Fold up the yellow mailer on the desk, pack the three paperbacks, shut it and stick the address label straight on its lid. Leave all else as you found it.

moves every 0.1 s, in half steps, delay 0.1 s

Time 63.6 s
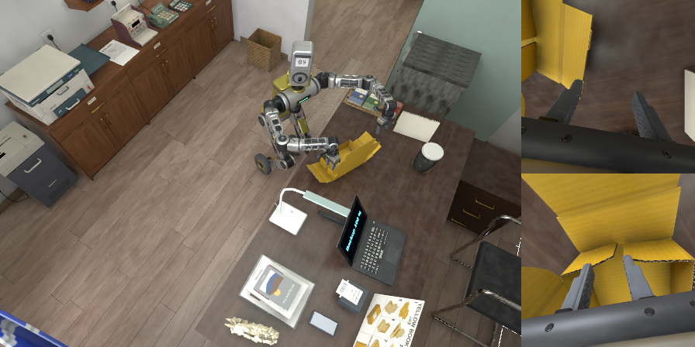C559 R606926519509599487447516583039e530881532 L692907577506599492584500555065e673873649

L536580475446500465500
L541594475434500457500e522562617
L525578470436502458500
L478534458457504473500
L433486446
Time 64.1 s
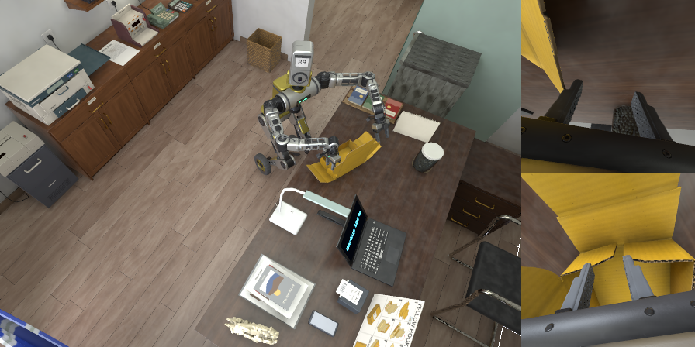C559 R606926519509599487447516583039e530881532 L698925571534580450584499555065e678884669

L406448433495502497500
L400440432e492468421
L397454433e485470411
L394480429502500501500e479480406
L408512438e477492418
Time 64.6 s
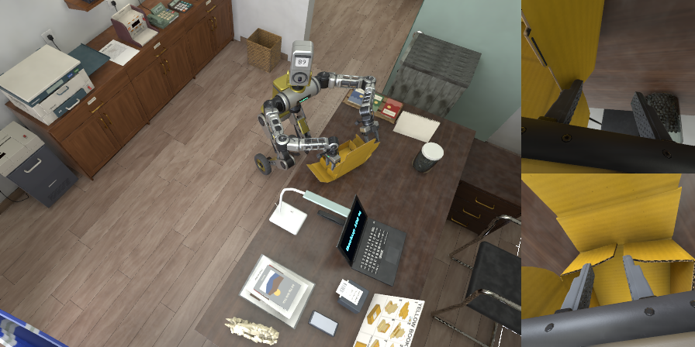C559 R606926519509599487447516583039e530881532 L673912554535576445584500554065e676881655

L428532452
L451546468
L467554477
L478560485
L486562491
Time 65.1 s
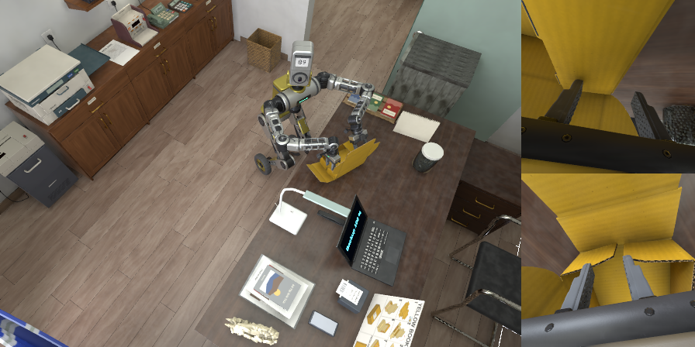C559 R606926519509599487447516583039e530881532 L658921545535576446584500554065e671882639

L495562496
L499560497502500501487
L505548503
L509534504500500500488e502510505
L513518506e506500512
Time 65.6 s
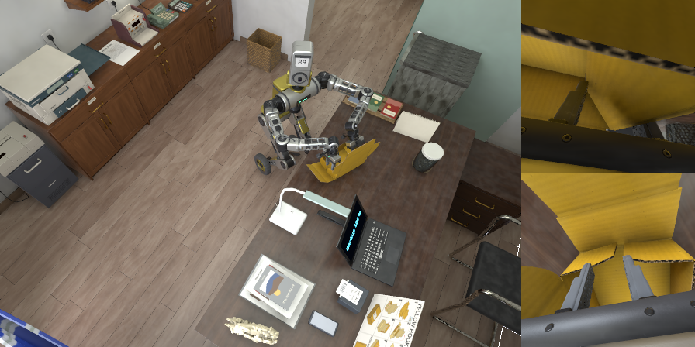C559 R606926519509599487447516583039e530881532 L658935544535577446584500554042e671889638

L514508509501500498490
L514500507503500499480
L514496507502500501469
L513498506
L508502502
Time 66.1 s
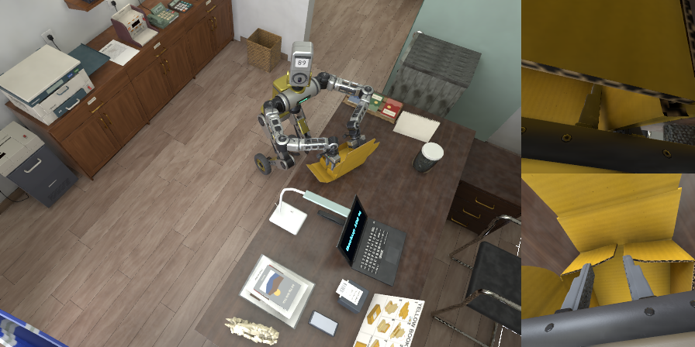C559 R606926519509599487447516583039e530881532 L661935546534577445584501554011e672889641

L501498498
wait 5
L501500498
hold
hold
hold
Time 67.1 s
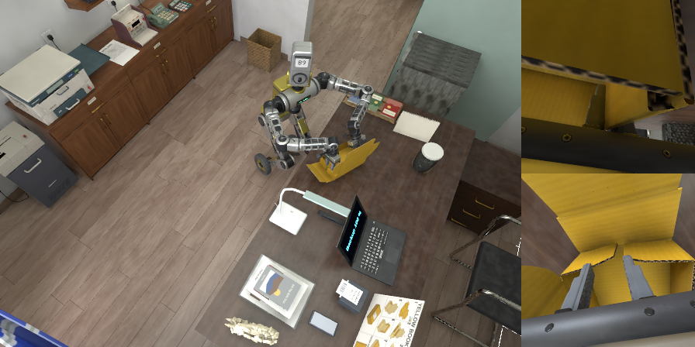C559 R606926519508599487447516583039e530881532 L661935546535577446584500554009e672889641

L502506501500498500508
L504510502
L504516502
L504520500
L504526502
L504532502
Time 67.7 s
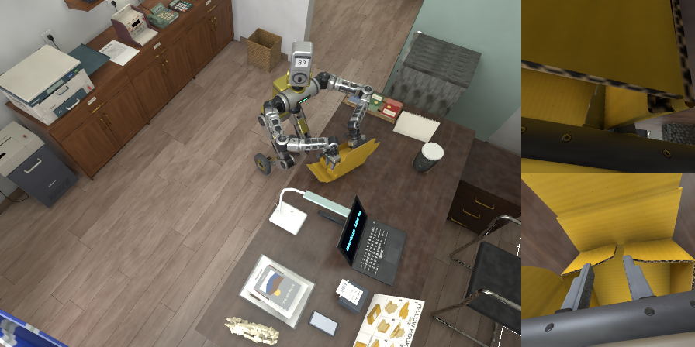C559 R606926519509599487447516583039e530881532 L661935546534576445584500554010e672889642

L504538502502498501508
L504542502
hold
hold
hold
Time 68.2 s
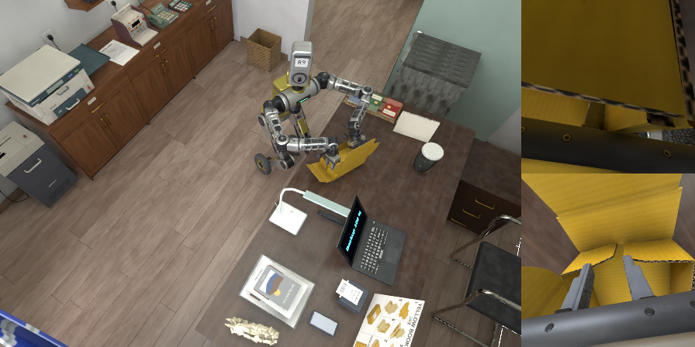C559 R606926519509599487447516583039e530881532 L661937547534577446584501554010e672890642

L504532500499498497490
R497514501503500504526 L503526499
R496476500503504504500 L501520498
R490434502505510503500 L501514498
R485412504505530498500
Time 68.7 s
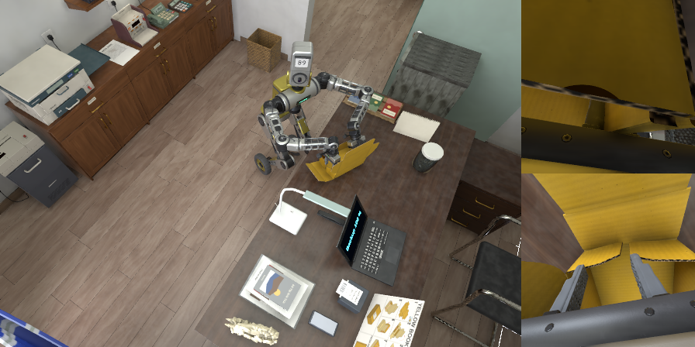C559 R605924519508599487448515584065e530881532 L660937546532577445586500551009e672890642

R474420499504552495500
R464438492506562496500
R456450486507566495500e470472499
R445472471508578493500e453484495
R432492456508590493500e444498493
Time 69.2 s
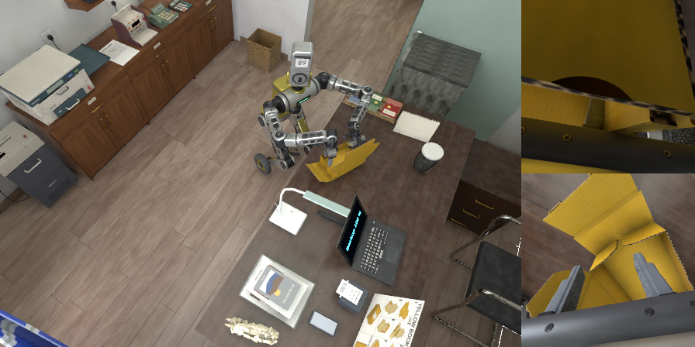C559 R598905518506599489489512599065e526872533 L661937547534577446584500554009e672890641

R421508442508594493500e433512492
R417514438508594493500e429514495
R413518436509594491500e430514498
R420518440506588492500
R450512461504556495500
